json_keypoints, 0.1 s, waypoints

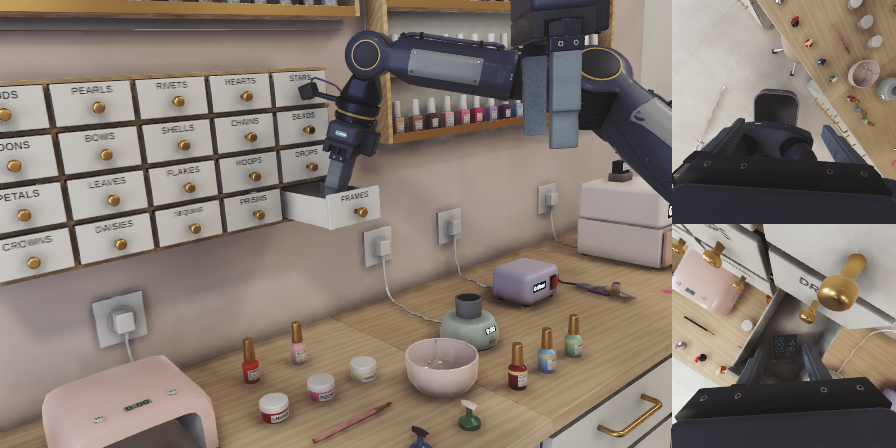R 629 -435 328, 33 -7 -94, -16 -99 2, 51. L 374 -56 446, 0 0 -100, 0 -100 0, 110. Camera 481 483 494, 16 -96 -23, -99 -14 -7
{"right": {"points": [589.7, -426.9, 440.9, 634.4, -400.2, 327.0, 623.2, -470.7, 328.5]}, "left": {"points": [373.9, -55.7, 566.3, 373.8, -120.6, 446.3, 373.5, 9.4, 446.4]}}

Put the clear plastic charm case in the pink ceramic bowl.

{"right": {"points": [596.5, -428.6, 421.4, 641.1, -403.1, 307.7, 630.4, -471.0, 309.0]}, "left": {"points": [373.9, -55.0, 566.4, 373.8, -120.0, 446.4, 373.6, 10.0, 446.4]}}
